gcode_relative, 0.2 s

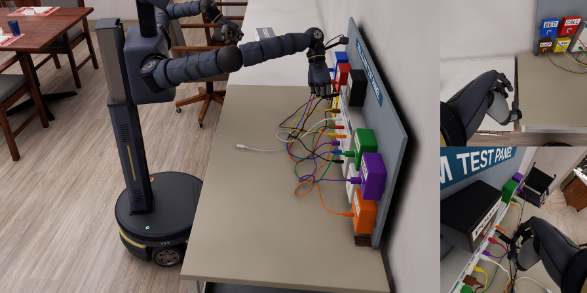R 677 -445 252, 23 -6 -97, -25 -97 0, 0, tips 18 36 106, 20 51 108, 7 45 63, -10 43 56, -22 42 51. L 438 251 224, 4 -50 -87, -100 -7 0, 13, tips 17 -27 107, 17 -67 107, 6 -43 74, -10 -40 66, -21 -39 59. Base. Camera 173 -1664 941, 7 82 -57, 99 -12 -4

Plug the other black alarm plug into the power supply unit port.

T1 G91 G1 X3.0 Y-0.9 Z0.2 A0.0 B0.0 C0.0 S0.5
T1 M100 (thumb) -1.0 -1.8 1.9
T1 M100 (index) -0.6 1.0 2.0
T2 G91 G1 X0.0 Y0.0 Z0.0 A0.0 B0.0 C0.0 S13.2
